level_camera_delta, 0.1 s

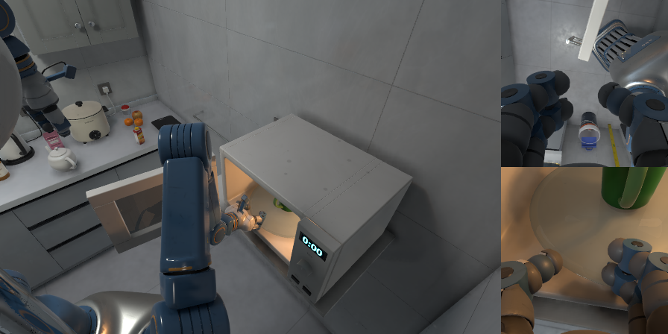R 16 737 611, 56 47 68, 74 9 -67, 37, tips 0 -31 116, 15 30 118, -11 27 117. L -421 313 504, 7 99 8, 78 0 -63, 23, tips 0 24 116, 15 -22 117, -15 -22 117. Camera 1866, 1 65 76, 100 -1 0

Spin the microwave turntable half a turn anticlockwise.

R532500471500512500502t500500500i500500500m496504501 L501500500500500500501t500500500i500500500m500500500
